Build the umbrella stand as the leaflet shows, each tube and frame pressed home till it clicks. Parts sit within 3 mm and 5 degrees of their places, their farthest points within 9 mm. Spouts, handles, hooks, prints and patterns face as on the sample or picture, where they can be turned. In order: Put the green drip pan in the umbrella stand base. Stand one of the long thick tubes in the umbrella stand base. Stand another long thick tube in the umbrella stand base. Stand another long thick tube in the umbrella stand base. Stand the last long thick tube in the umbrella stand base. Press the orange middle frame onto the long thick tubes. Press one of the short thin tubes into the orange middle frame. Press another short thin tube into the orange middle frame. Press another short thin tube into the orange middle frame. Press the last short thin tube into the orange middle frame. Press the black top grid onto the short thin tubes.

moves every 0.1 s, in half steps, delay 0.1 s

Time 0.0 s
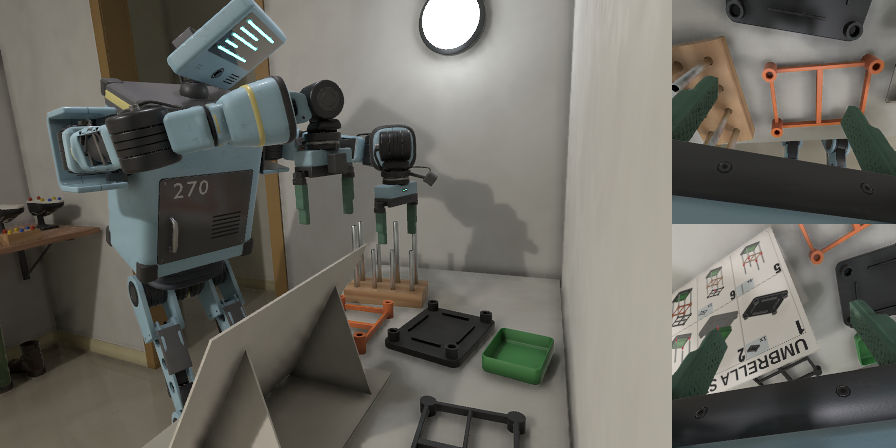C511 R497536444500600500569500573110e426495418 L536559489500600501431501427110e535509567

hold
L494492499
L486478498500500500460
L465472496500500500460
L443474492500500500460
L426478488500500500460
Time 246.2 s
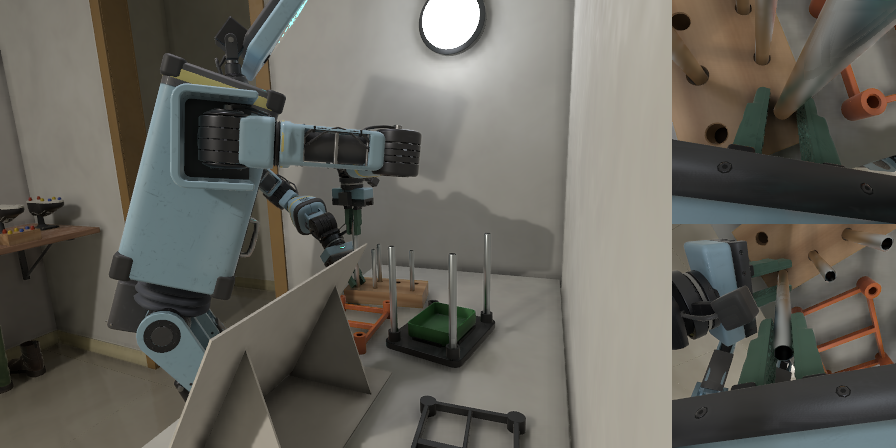C511 R513565534499600498578500438015e534508461 L513602532544572446423500437025e449543625

hold
L495534503
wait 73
R502470509
hold
hold
hold
hold
hold
R500472508
hold
hold
hold
hold
hold
hold
hold
hold
hold
hold
hold
hold
hold
hold
hold
hold
hold
hold
hold
R500470508
hold
hold
hold
hold
hold
hold
hold
hold
hold
hold
hold
hold
hold
hold
hold
hold
hold
hold
hold
hold
hold
hold
hold
hold
hold
hold
hold
hold
hold
hold
hold
hold
hold
hold
hold
hold
hold
hold
hold
hold
hold
hold
hold
hold
hold
hold
hold
hold
hold
hold
hold
hold
hold
hold
hold
hold
hold
hold
hold
hold
hold
hold
hold
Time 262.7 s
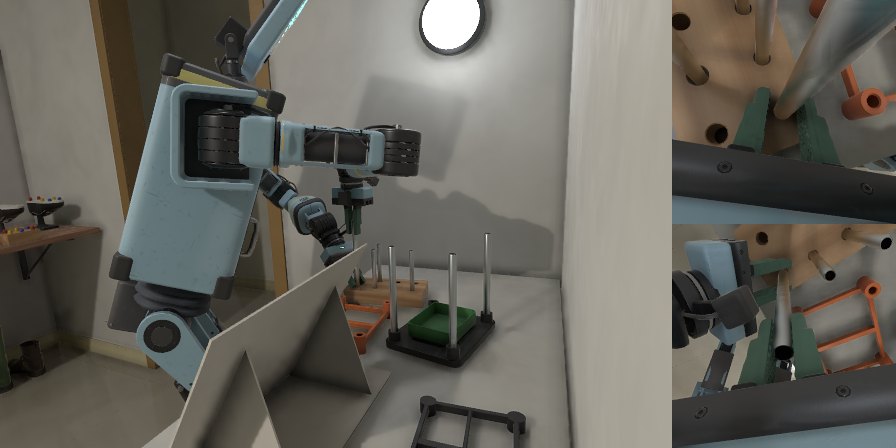C511 R513565534499600498578500438015e534507461 L513602532544572446423500437026e449543625

hold
hold
hold
hold
hold
hold
hold
hold
hold
hold
hold
hold
hold
hold
hold
hold
hold
hold
hold
hold
hold
hold
hold
R502470509
hold
hold
hold
hold
hold
hold
hold
hold
hold
hold
hold
hold
hold
hold
hold
hold
hold
hold
hold
hold
hold
hold
hold
hold
hold
hold
hold
hold
hold
hold
hold
hold
hold
hold
hold
hold
hold
hold
hold
hold
hold
hold
hold
hold
hold
R500470508
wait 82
R502470509
hold
hold
hold
hold
hold
hold
hold
hold
hold
hold
hold
hold
hold
hold
hold
hold
hold
hold
hold
hold
hold
hold
hold
hold
hold
hold
hold
R500470508
hold
hold
hold
hold
hold
hold
hold
hold
hold
hold
hold
hold
hold
hold
hold
hold
hold
hold
hold
hold
hold
hold
hold
hold
hold
hold
hold
hold
hold
hold
hold
hold
hold
hold
hold
hold
hold
hold
hold
hold
hold
hold
hold
hold
hold
hold
hold
hold
hold
hold
hold
hold
R500470508
hold
hold
hold
hold
hold
hold
R502472509
hold
hold
hold
hold
hold
hold
hold
hold
hold
hold
hold
hold
hold
hold
hold
hold
hold
hold
hold
hold
R500470508
hold
hold
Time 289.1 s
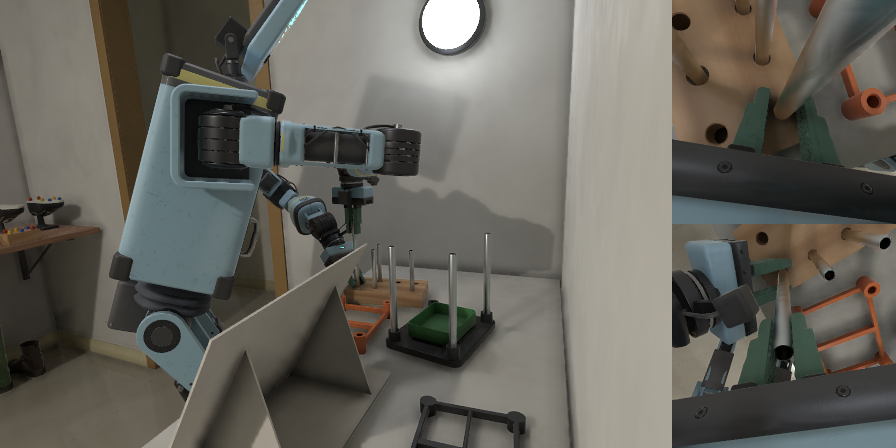C511 R513564534499600498578500438015e534507461 L513602532544572446423500437026e449543625

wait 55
R502468509 L493536502
hold
L493538502
hold
hold
hold
hold
R500466508 L493540502
R500464508
L493542502
hold
hold
hold
hold
hold
R501462511
hold
hold
hold
hold
hold
hold
hold
hold
hold
hold
hold
hold
hold
hold
hold
hold
hold
hold
hold
hold
hold
hold
hold
hold
hold
hold
hold
hold
hold
hold
hold
hold
hold
hold
hold
hold
hold
hold
hold
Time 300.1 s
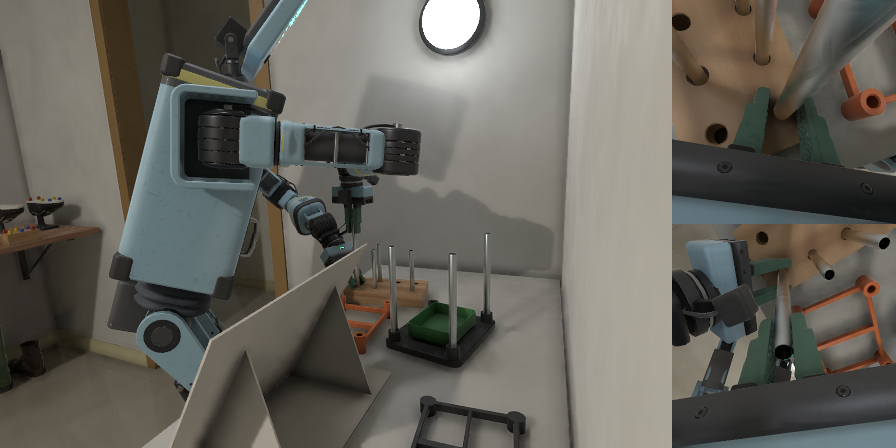C511 R513564534499600498578499438015e534507461 L513602532544571446423500437026e448543625

hold
hold
hold
hold
hold
hold
hold
hold
hold
R502462509
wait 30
L493540504
L495538505
hold
hold
hold
hold
hold
hold
hold
hold
hold
hold
hold
hold
hold
hold
hold
hold
R501466511
hold
hold
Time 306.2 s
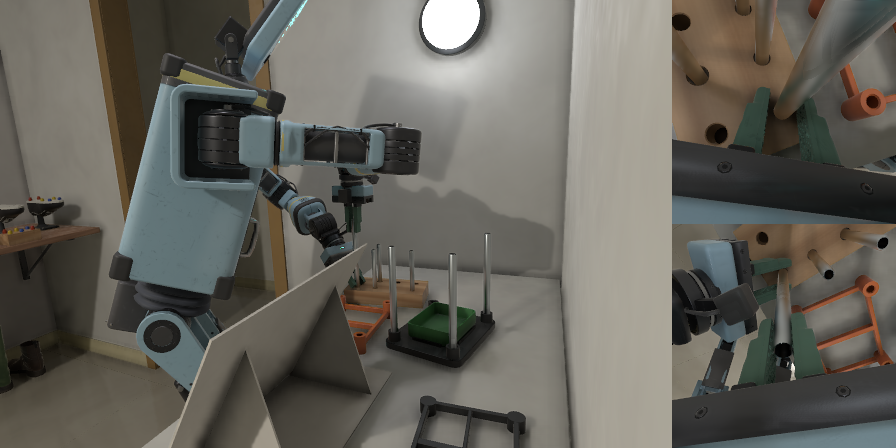C511 R513563534499600498578499438015e534507461 L513602532544571446423500437026e448543625

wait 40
R499466510
hold
hold
hold
hold
hold
hold
hold
R502466509
hold
hold
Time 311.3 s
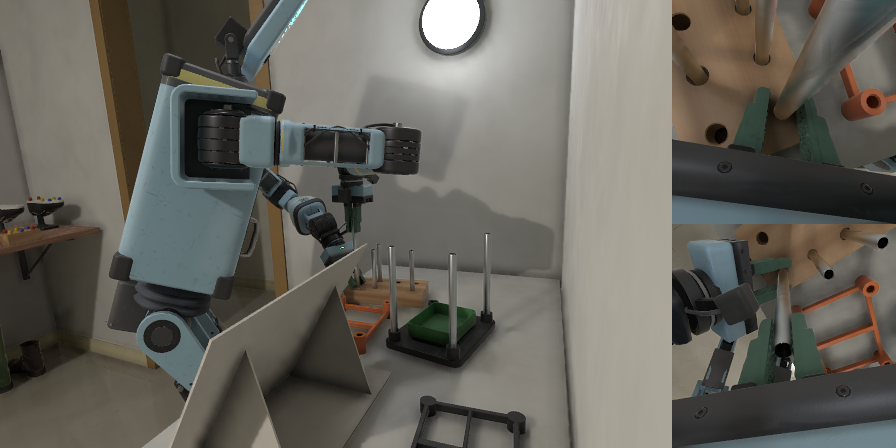C511 R513563534499600498578499438015e534506461 L513602532544571446423500437026e448543625

hold
hold
hold
hold
hold
hold
hold
hold
hold
hold
hold
hold
hold
hold
hold
hold
hold
hold
hold
hold
hold
hold
hold
hold
hold
hold
hold
hold
hold
R499466510
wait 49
R502466509
hold
hold
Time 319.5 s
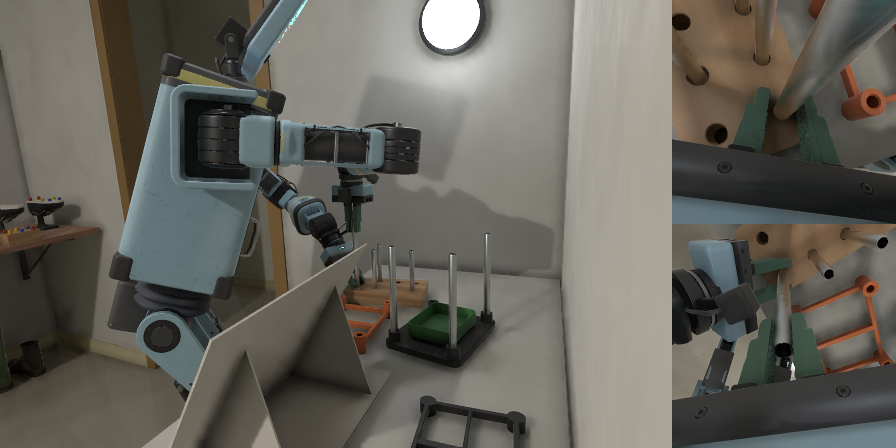C511 R513563534499600498578499438015e534506461 L513602532544571446423500437026e448543625

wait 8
R499466510
hold
hold
hold
L493538504
hold
hold
hold
L493538504507500506500
hold
hold
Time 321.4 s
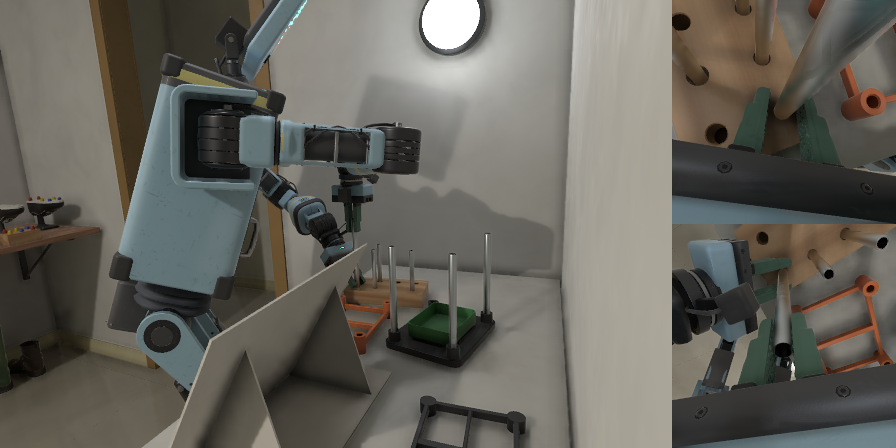C511 R512563534499600498578499438015e534506461 L513602532544572446422500437026e448543625

hold
hold
hold
hold
hold
hold
hold
hold
hold
hold
hold
hold
hold
hold
hold
hold
hold
hold
hold
hold
hold
hold
hold
hold
hold
hold
hold
hold
hold
hold
hold
hold
hold
hold
hold
hold
hold
hold
hold
hold
hold
hold
hold
hold
hold
hold
hold
hold
hold
hold
hold
hold
hold
hold
R502466509
hold
hold
hold
hold
hold
hold
hold
hold
hold
hold
hold
hold
hold
hold
hold
hold
hold
L495538505
hold
hold
hold
hold
hold
hold
hold
hold
hold
hold
hold
hold
hold
hold
hold
hold
hold
hold
hold
hold
hold
hold
hold
hold
hold
hold
hold
hold
hold
hold
hold
hold
hold
hold
hold
hold
hold
hold
R500466508
hold
hold
hold
hold
hold
hold
hold
hold
hold
hold
hold
hold
hold
hold
hold
hold
hold
hold
hold
hold
hold
hold
hold
hold
hold
hold
R502466509
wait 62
R502466509
hold
hold
hold
hold
hold
hold
hold
hold
hold
hold
hold
hold
hold
hold
hold
hold
hold
hold
hold
hold
hold
hold
hold
R500466508
hold
hold
hold
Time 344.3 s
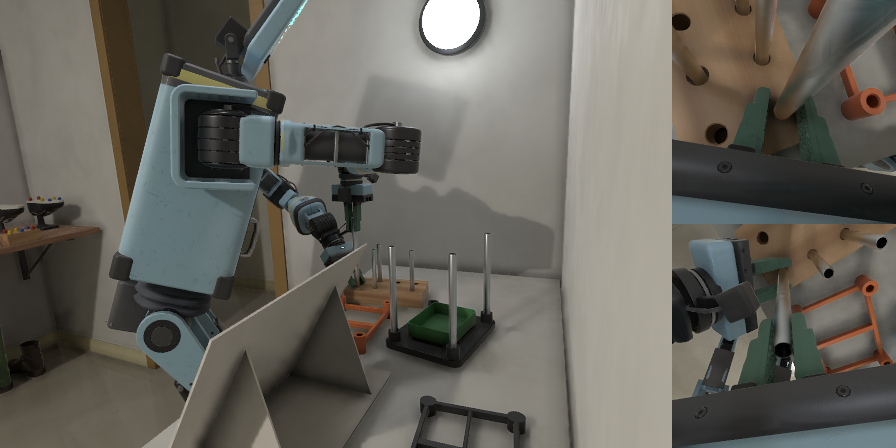C511 R513562534499600498578499438015e534506461 L513602532544572445422500437026e449543625

hold
hold
hold
R502466509
hold
hold
hold
hold
hold
hold
hold
hold
hold
hold
hold
hold
hold
hold
hold
hold
hold
hold
hold
hold
hold
hold
hold
hold
hold
hold
hold
hold
hold
hold
hold
hold
hold
hold
hold
hold
hold
hold
hold
hold
hold
hold
hold
hold
hold
hold
hold
hold
hold
hold
R502466509
hold
hold
hold
hold
hold
hold
hold
hold
hold
hold
hold
hold
hold
hold
hold
hold
hold
hold
hold
hold
hold
hold
hold
hold
hold
hold
hold
hold
hold
L494538507
hold
hold
hold
hold
hold
hold
hold
hold
hold
hold
hold
hold
hold
hold
hold
hold
hold
hold
hold
hold
hold
hold
hold
hold
hold
hold
hold
hold
hold
hold
hold
hold
hold
hold
hold
hold
hold
hold
hold
hold
hold
hold
hold
hold
hold
hold
hold
hold
hold
hold
R500466508
hold
hold
hold
hold
R502466509
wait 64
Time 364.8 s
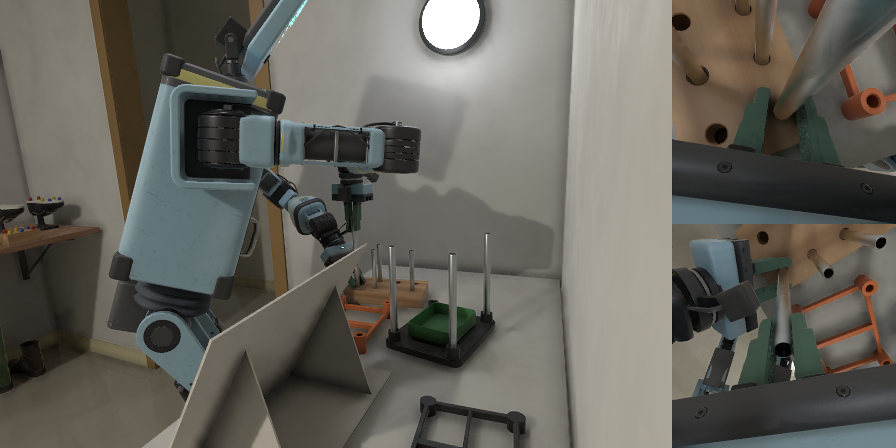C511 R513562535499600498578499438015e534506462 L513602532544571445422500437026e448543626

R500466506
hold
hold
hold
R502466509
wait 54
R502466507
hold
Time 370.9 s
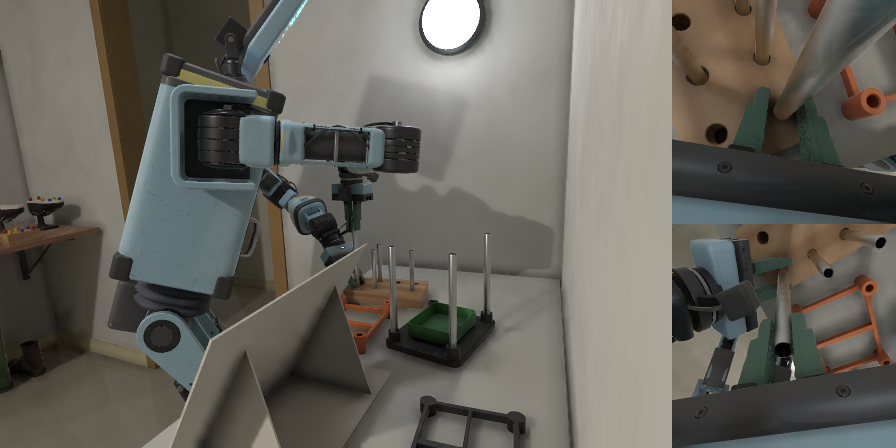C511 R512562535499600498578499438015e534506462 L513602532544571445422500437026e449543626

hold
hold
hold
R500470506
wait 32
R500470506
hold
hold
hold
hold
hold
hold
hold
hold
hold
hold
hold
hold
hold
R500468506
hold
hold
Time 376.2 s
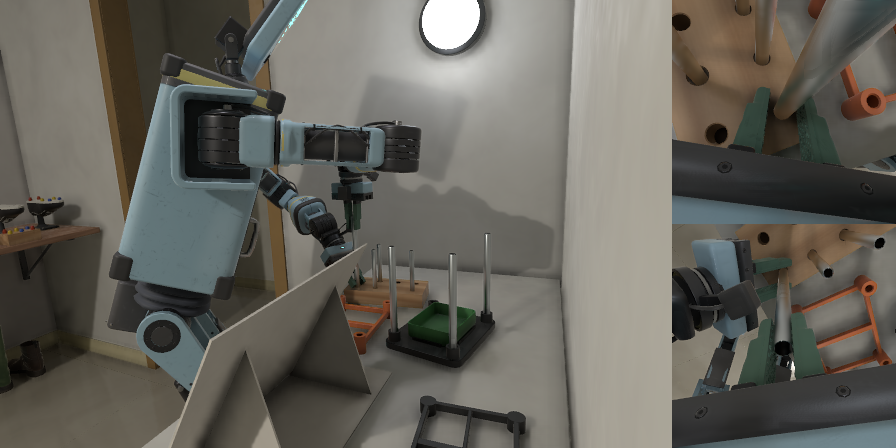C511 R513561535500600499578499438015e534505462 L513602532544571445422500437026e449543626

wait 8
R501468504
hold
hold
R501472504
hold
hold
hold
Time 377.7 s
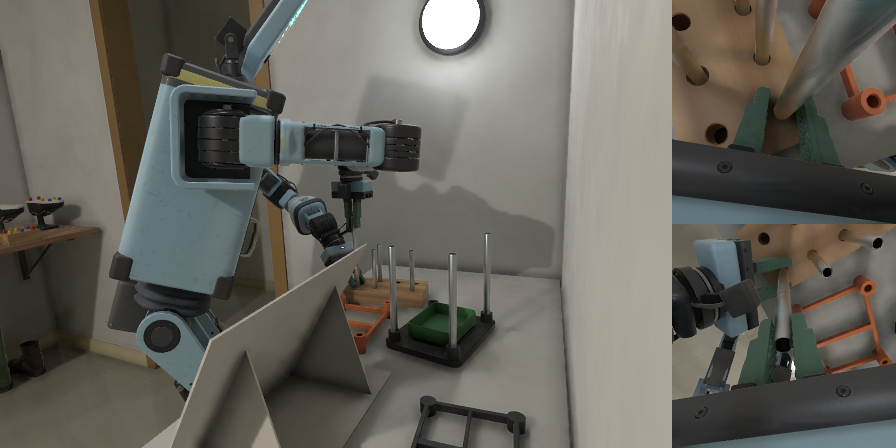C511 R513560535500600499578499438015e534505461 L513602532544571445422500437026e449543625

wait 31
R501474504
hold
hold
hold
hold
hold
hold
hold
hold
hold
hold
hold
hold
hold
R501474504
hold
hold
hold
hold
hold
hold
hold
hold
hold
hold
hold
hold
hold
hold
hold
hold
hold
hold
hold
hold
hold
hold
hold
hold
hold
hold
hold
hold
R499472502 L492536506
L492534506
hold
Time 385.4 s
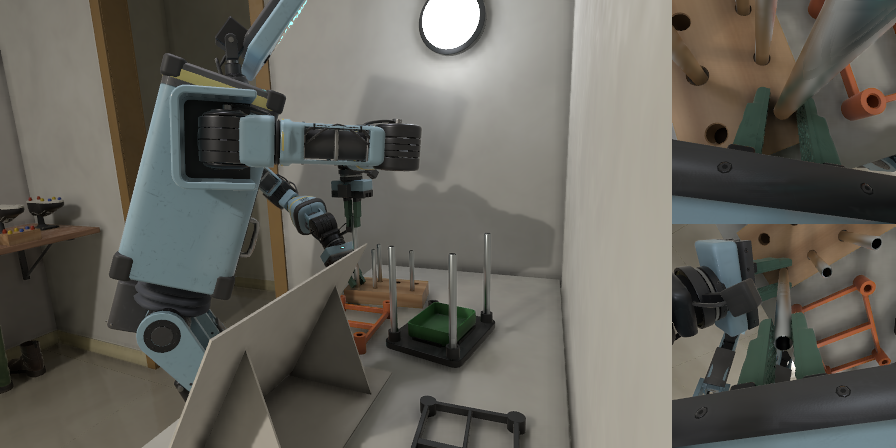C511 R513559535500600499579499438015e534504461 L513602532544571445422500437026e448543626

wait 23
R501476502
hold
hold
R499476504
hold
hold
hold
hold
hold
hold
R501476502
hold
hold
hold
hold
hold
hold
hold
hold
hold
hold
hold
hold
hold
hold
hold
hold
R499476502
hold
hold
hold
hold
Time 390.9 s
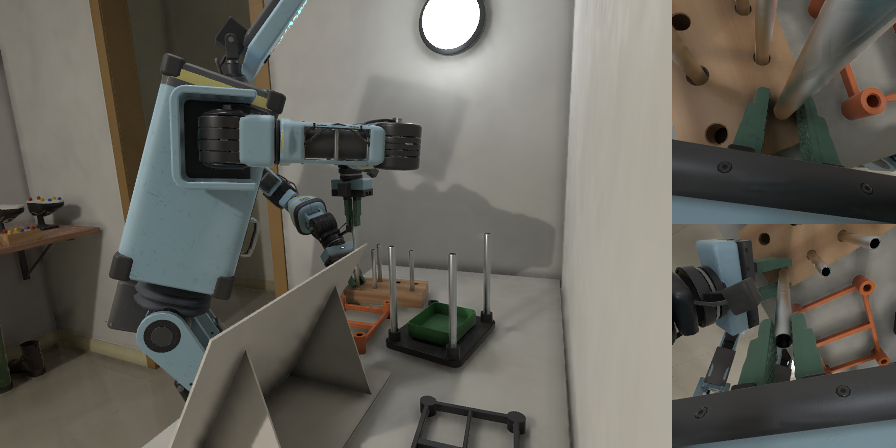C511 R513558535500600499579500438015e534504461 L513602532544572445422500437026e449542626

hold
hold
hold
hold
hold
hold
hold
hold
hold
hold
hold
hold
hold
hold
hold
hold
hold
hold
hold
hold
hold
hold
hold
R499476502 L492532506
R499474502 L492530506
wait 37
R501478502
hold
hold
hold
hold
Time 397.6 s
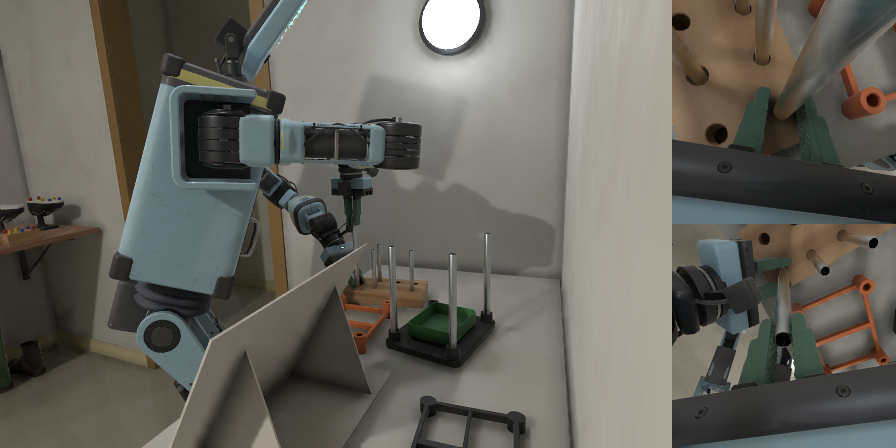C511 R513558535500600499579500438014e534504461 L513602532543572446422500437026e449542626

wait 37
R499476502
R499474502 L495530505
hold
hold
hold
hold
hold
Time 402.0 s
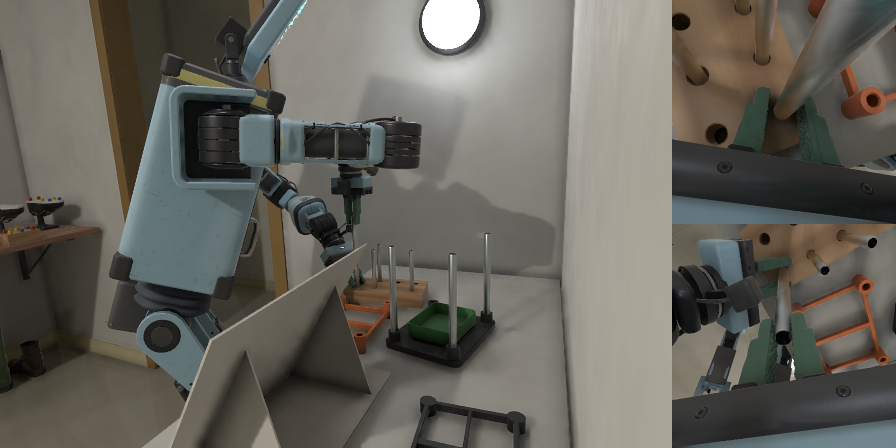C511 R512557535500600499579500438014e534504461 L513602532543572446422500437026e449542626

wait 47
R502478501
hold
hold
R499478502
hold
hold
hold
hold
hold
hold
hold
hold
hold
hold
hold
hold
hold
hold
hold
hold
hold
hold
hold
hold
hold
hold
hold
R501484502 L495520505
R499490502 L497512503
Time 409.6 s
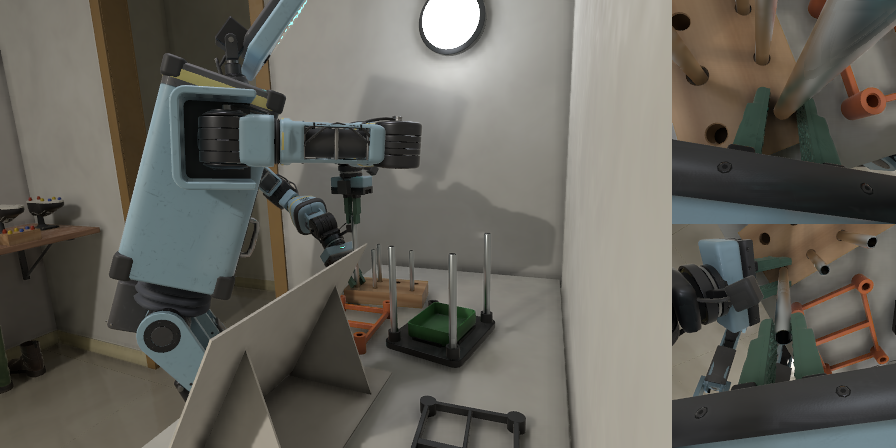C511 R513557535500600499579500438014e534503461 L513602532543572446422500437026e449542625

R499494502 L498502501
R500498500 L497492503
L490476512
L481464524
L478464527
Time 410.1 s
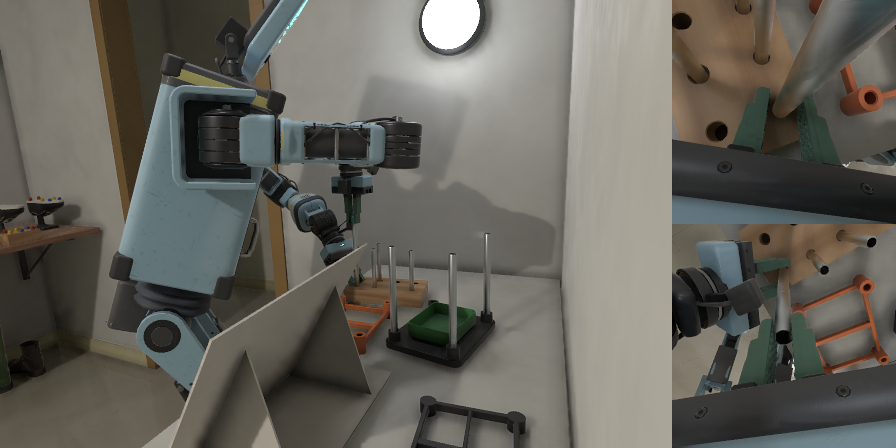C511 R513557535500600500579500438014e534503461 L512600534542574448423499437026e449541627

L481470522
R500500500 L490484512
L497496503
L500500500
hold
R500500500500500500522
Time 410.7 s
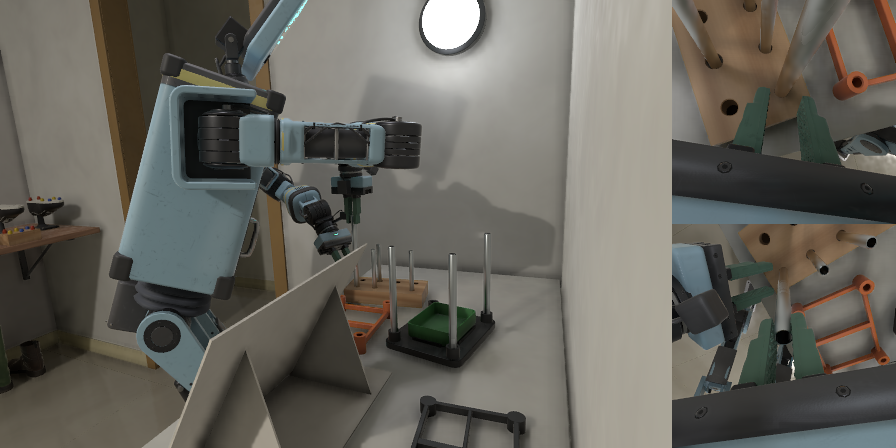C511 R513557535500600500579500438014e534504461 L508594538542574448423500437026e445536631

hold
hold
hold
R500496500
R501480498
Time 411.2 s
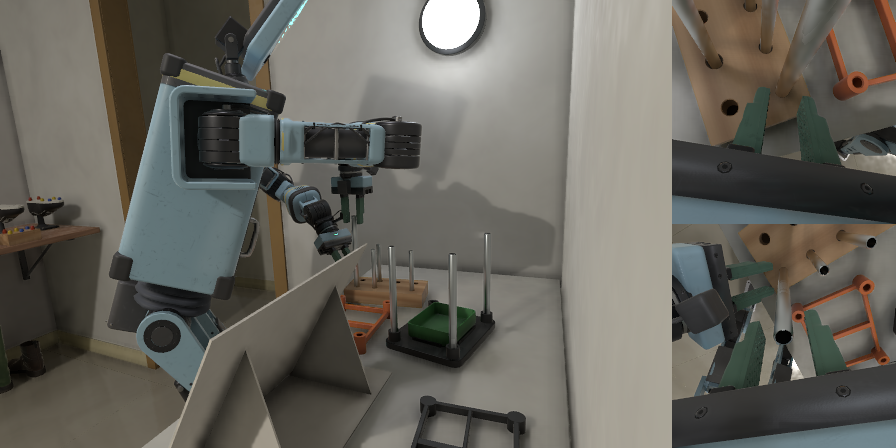C511 R513557535500600500579500438036e534504461 L508594538542574448423500437026e445536631

R500460500
R500440500
R500430500
R500444500
R501466498
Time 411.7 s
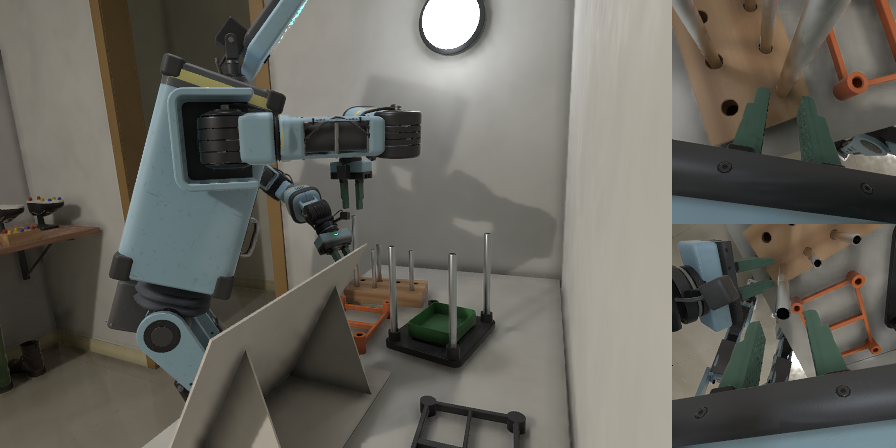C511 R513545535500600500579500438036e534497461 L508594538542574448423500437026e445536631

R502496499
R502518499
R500518500
hold
hold
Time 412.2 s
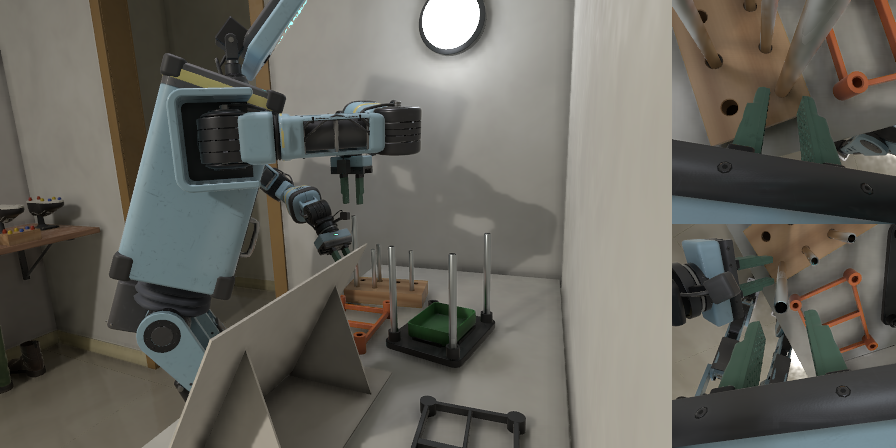C511 R513543535500600500579500438036e535496461 L508594538542574448423499437026e445536631

hold
R500520500 L507512491
R499540502 L515526484
R499552502 L519532478
R499556502 L521528477
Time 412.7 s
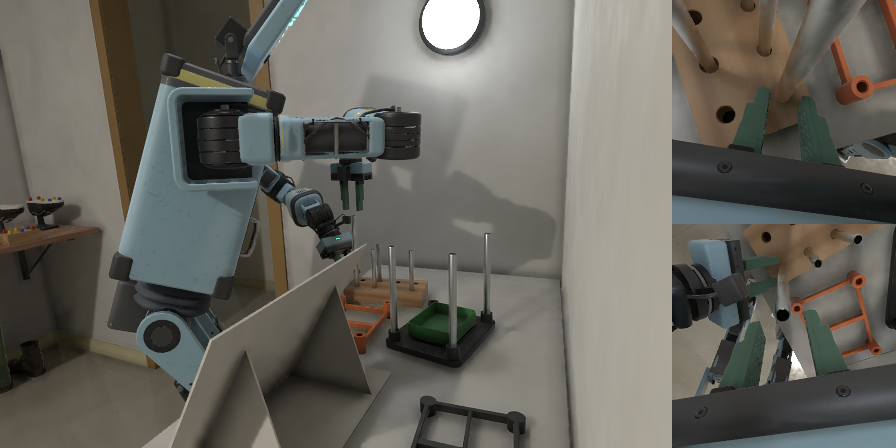C511 R513549535500600500579500438036e534499461 L510598536542574448422500437026e446538629

R500558500 L513528483
R500552500 L507526491
R500544500 L502516499
R500534500
R500520500 L499510502502498501500
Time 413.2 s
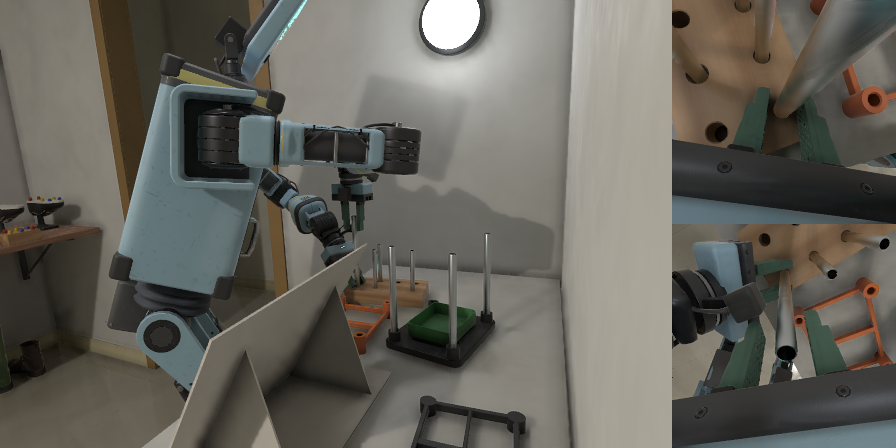C511 R513563535500600500579500438036e534506461 L513602532542574447422500437026e449542625

hold
hold
R502498501500500500464
hold
hold
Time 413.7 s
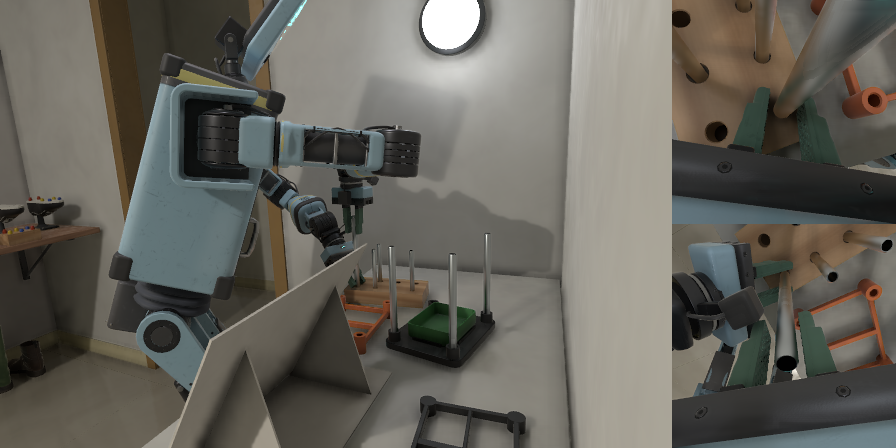C511 R513564535500600500579500438019e534508461 L513602533543573447423500436026e449542625

hold
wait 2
R500494500 L499514502
R500488500 L499518502
R499484502 L499524502
R499478502 L499528502504500501500
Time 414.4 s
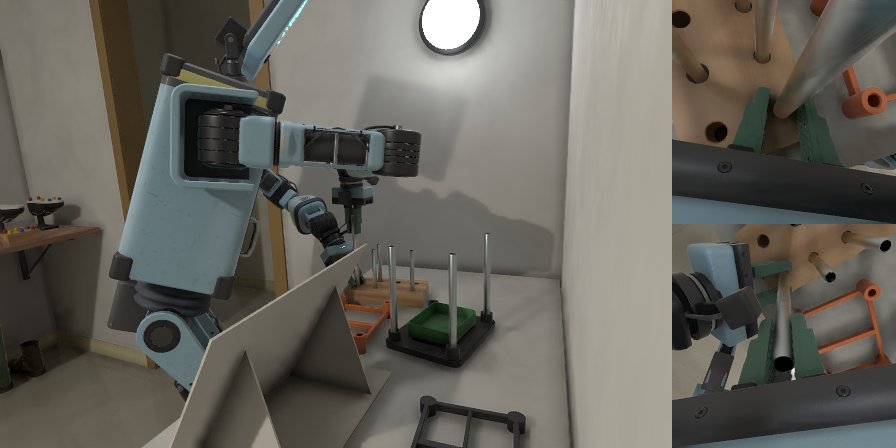C511 R513564535500600499579499438015e534508461 L513602532543573447423499436026e449543625

hold
hold
hold
hold
hold
R499476504 L496530505
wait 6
R500476506 L496530507
hold
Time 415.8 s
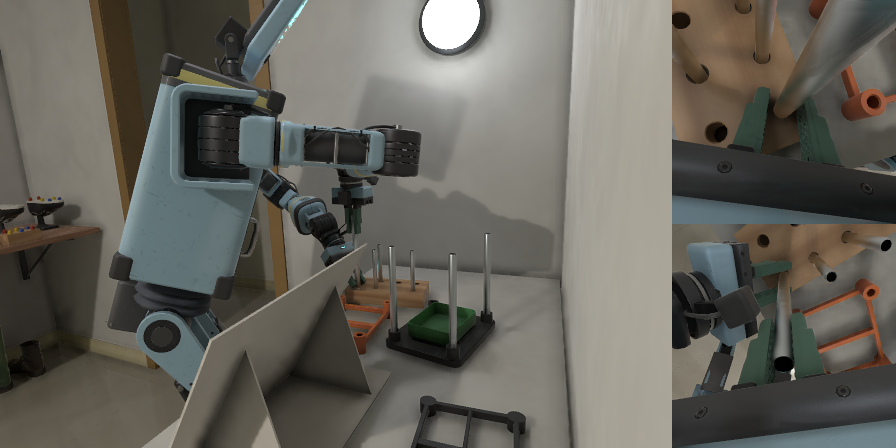C511 R513564535501600499578499438015e534508461 L513602532544572446422499437026e449543625

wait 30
R499476504
hold
hold
hold
hold
hold
hold
hold
hold
hold
hold
hold
hold
hold
L495530509
hold
hold
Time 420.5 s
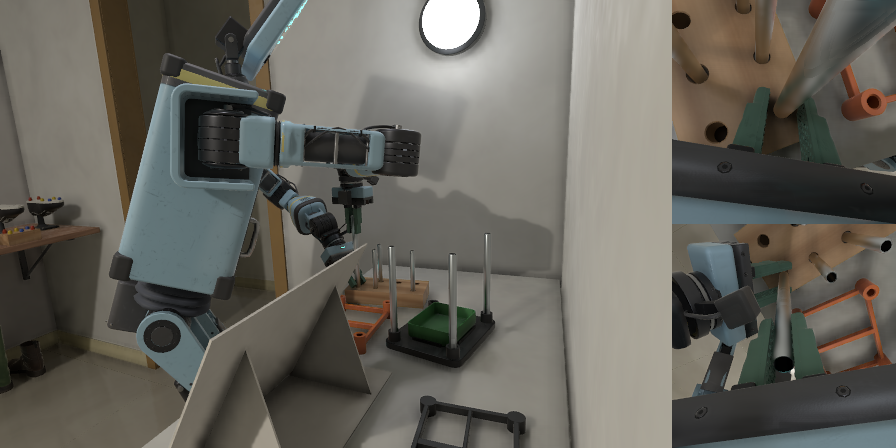C511 R513564535501600499578499438015e534507462 L513602532544572446422499437026e449543625

R499476504
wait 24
R499476502
hold
hold
hold
hold
hold
hold
hold
hold
hold
hold
hold
hold
hold
hold
hold
hold
hold
hold
hold
hold
hold
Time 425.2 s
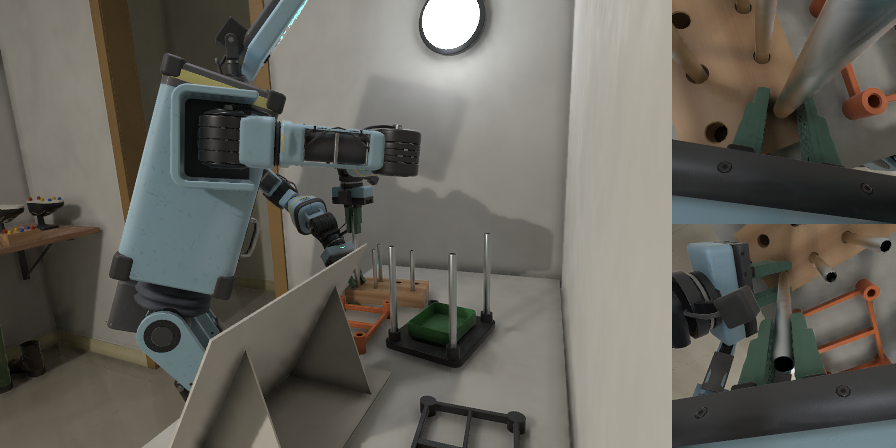C511 R513564535501600499579499438015e534507461 L513602532544572446422499437026e449542626

R499498498
R502506499499500502500
hold
hold
hold
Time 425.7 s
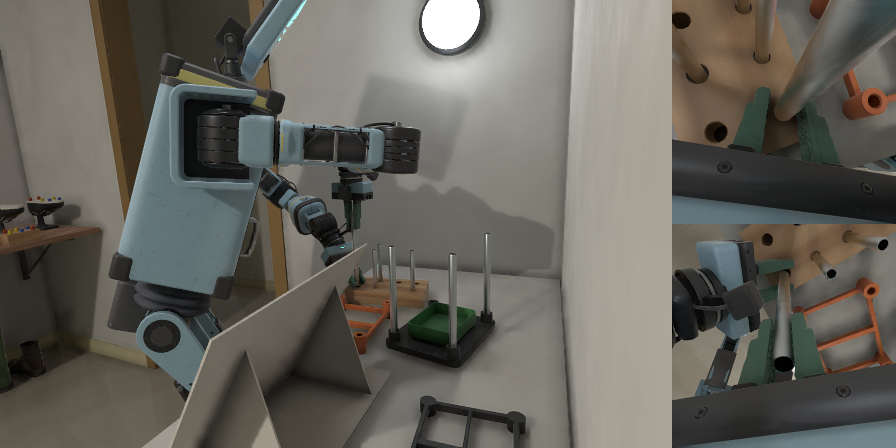C511 R512561535500600500579500438015e534506461 L513602532544572446422500437026e449542625

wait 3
R504498501
hold
hold
R502500501
L495528505
L496514505
L495496505
L487476515
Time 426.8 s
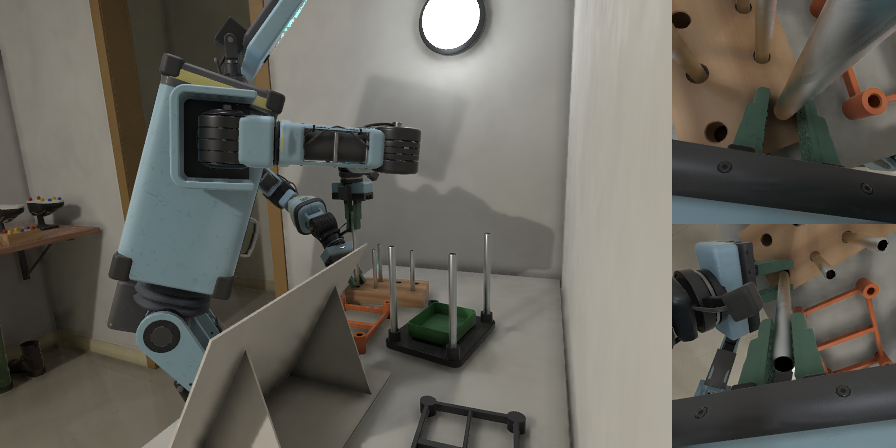C511 R513561535500600500579500438015e534506461 L513602532543572446423500437026e449543625

R501496498 L480458526
R505484489 L478462527
R512472474 L482472520
R526472447 L491486510
R538480426 L497496503
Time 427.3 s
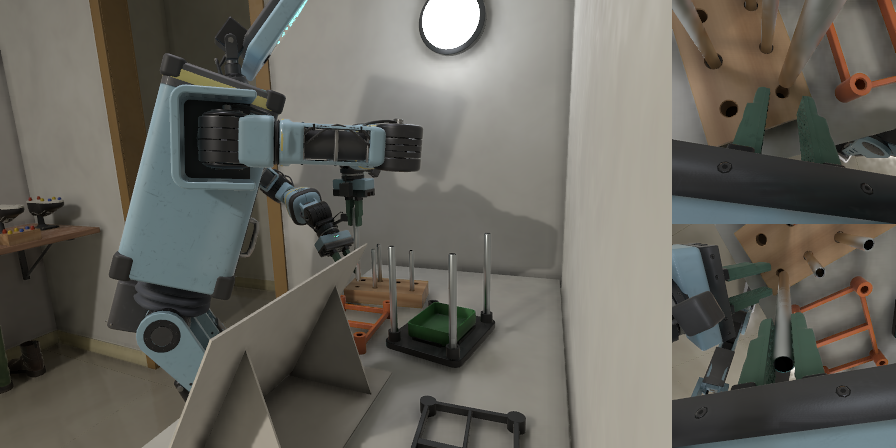C511 R514558533500600500579500438015e535504458 L509594538543574448423500436026e445537631

R551488417
R559492419e504486412
R570494429
R582496438
R589496444
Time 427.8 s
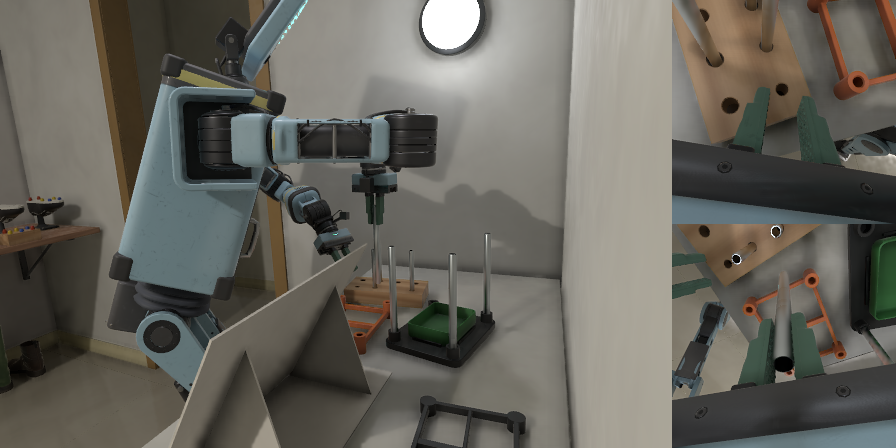C511 R529554512500600500579501438015e537501435 L508594538543574448423500436026e444536632

R588500446
R585504449
R578508454
R555514466
R533520480
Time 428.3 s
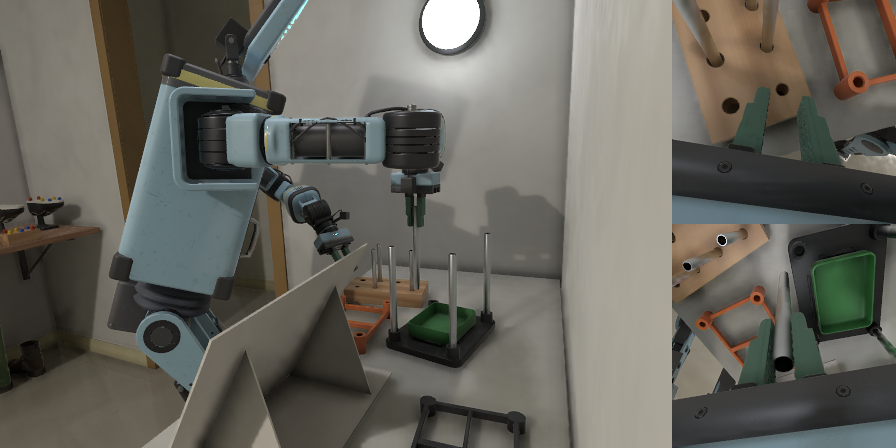C511 R552554498499600500579501438015e535501423 L508594538543574448423500436026e444536632

R515516492
hold
R500500500
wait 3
R498498499
hold
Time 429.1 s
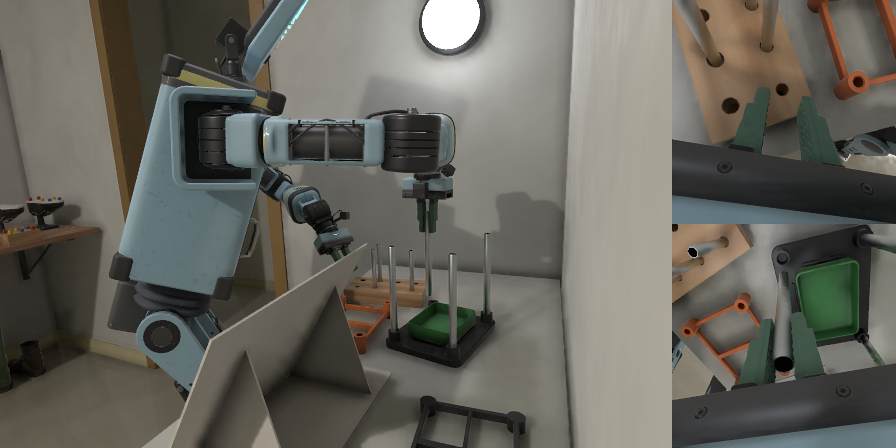C511 R557557495500600500579500438015e534502421 L508594538543574448423500436026e444536631

R498500501
hold
hold
hold
R512510510
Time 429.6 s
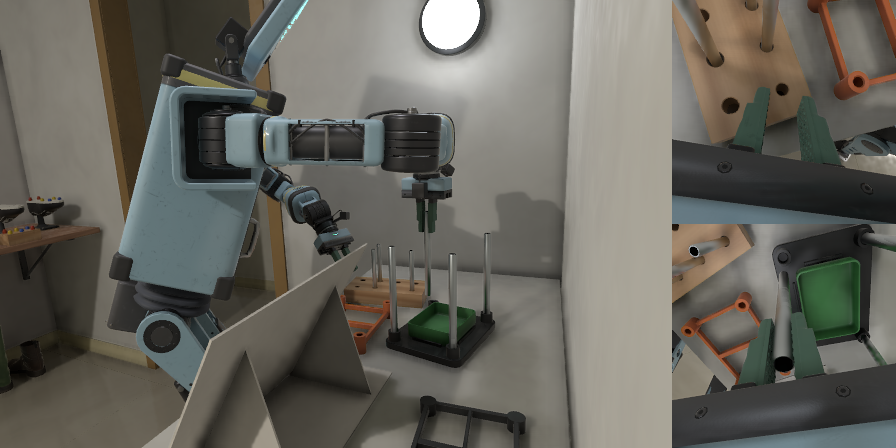C511 R556557495500600500579500438015e534502421 L508594538543574448423500436026e444536631

R522520519
R522528519
R515530515
R507528506
R501522502
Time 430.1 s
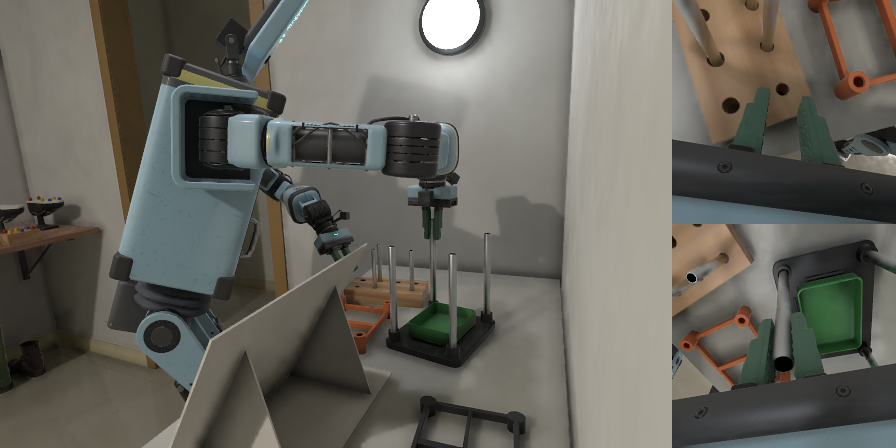C511 R560564499500600500579500438015e535506426 L508594538543574448423500436026e444536631

R500518500
R500518500
R500518500
R500516500
hold
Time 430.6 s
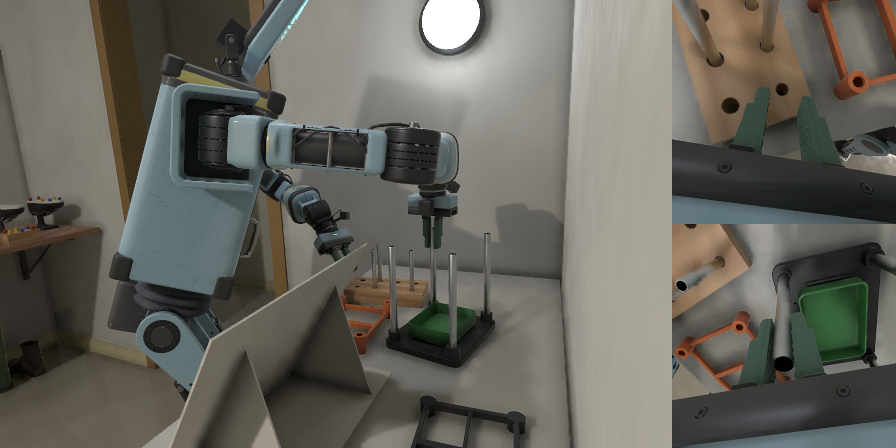C511 R560568499500600500579500438015e535508426 L508594538543574448423500436026e444536631

R500508500
R500508500502500501500
hold
R500510500
R500514500
R500520500
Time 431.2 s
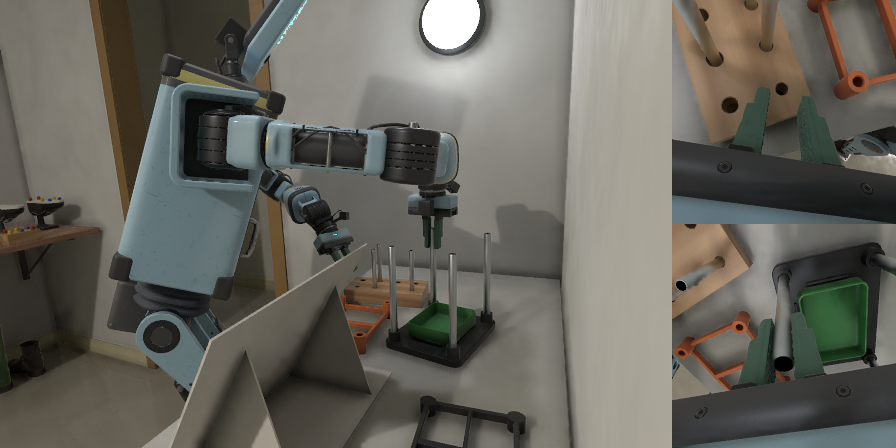C511 R560568499500600500579500438015e535508426 L508594538543574448423500436026e444536631

R500526500
R500532500
hold
hold
R499526498
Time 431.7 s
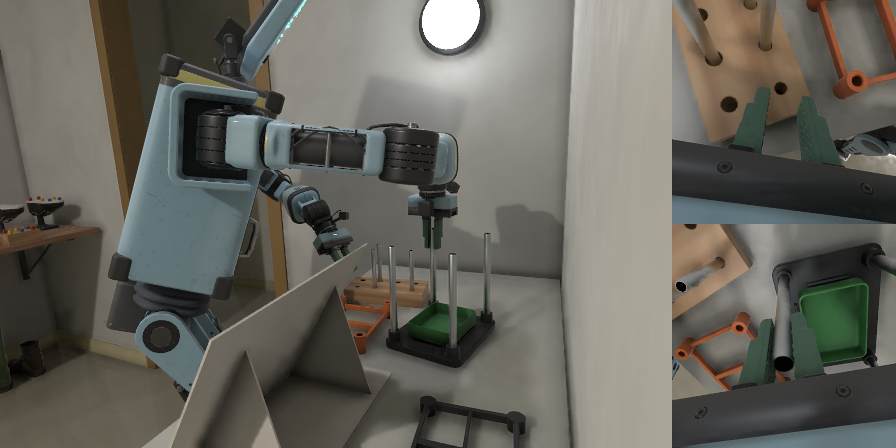C511 R560569499500600500579500438015e535508427 L508594538543574448423500436026e444536631

R499520498
hold
hold
R500508500
R500498500
R501496498
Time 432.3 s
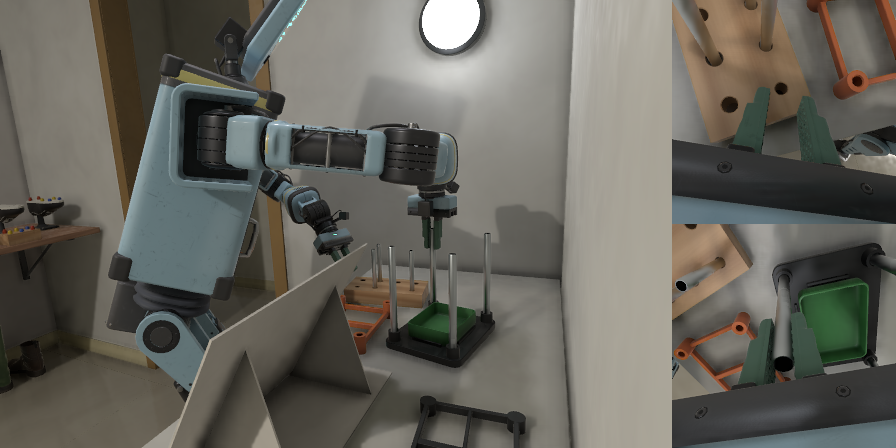C511 R560569499500600500579500438015e535508426 L508594538543574448423500436026e444537631

hold
hold
hold
R500498500499500502521 L492488498
R500494500 L483474495
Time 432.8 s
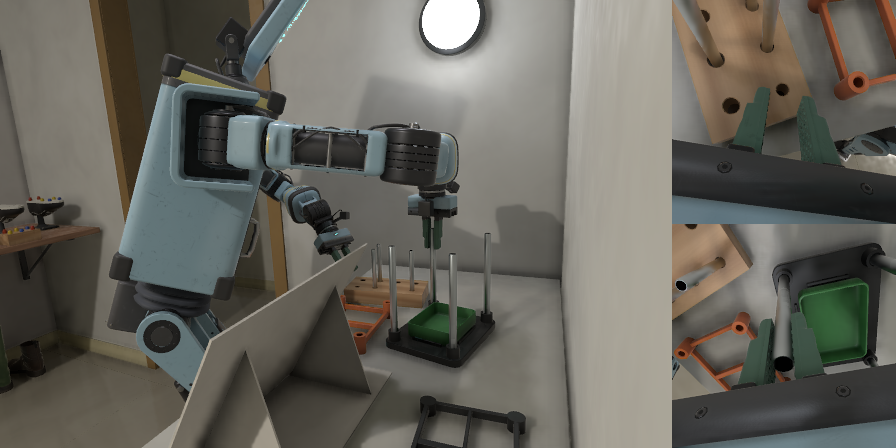C511 R560568499500600501579500438015e535508426 L508594538543574448423500436026e444536632

R500482500 L463470490
R498466499500500500500e502476499 L445472482
R498446499 L437476480
R499430498 L437480482
R500428500 L448486485
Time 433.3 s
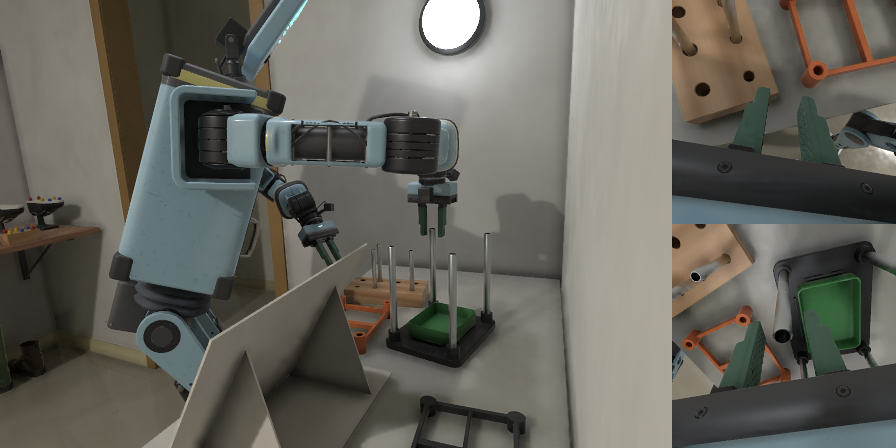C511 R560559498500600501579500438036e535503426 L495586535543574448423500436026e440536633

R500432500 L465492490
R500450500500500500500 L483498495
R500466500
R500484500 L501500498
hold
